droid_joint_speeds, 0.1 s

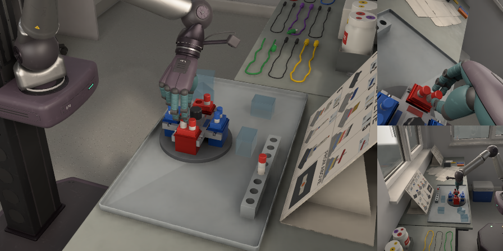R joints 30 33 51 97 -62 87 127, 515 -66 121, -2 -5 -100, 1 -100 5, 10, tips 15 35 124, 24 59 125, 6 60 125, -10 42 56, -22 42 51. Torso joints 548. Base. Camera 882 -968 778, -30 76 -58, 93 36 -1

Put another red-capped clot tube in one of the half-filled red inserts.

[-0.01, 0.01, -0.02, 0.03, 0.00, -0.02, 0.03, 1.00, 0.000, 0.000, 0.000, 0.000, 0.000, 0.000, 0.000, 0.000, 0.000, 0.000, 0.000, 0.000, 0.000, 0.000, 0.000, 0.000, 0.000, 0.000, 0.00]
